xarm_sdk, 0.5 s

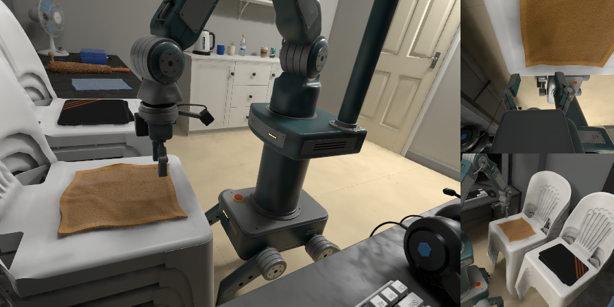R 474 198 794, 0 2 -100, 1 -100 -2, 55. Base. Camera 546 653 1054, -40 -81 -44, -91 39 11
arm.set_servo_cartesian([474.3, 198.4, 794.4, -179.0, 0.1, 0.3])
arm.set_gripper_position(666)
base.move(0.0, 0.0, 0.0)

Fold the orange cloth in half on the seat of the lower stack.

arm.set_servo_cartesian([466.1, 221.4, 798.8, -180.1, 0.0, -0.2])
base.move(0.0, 0.1, 0.0)
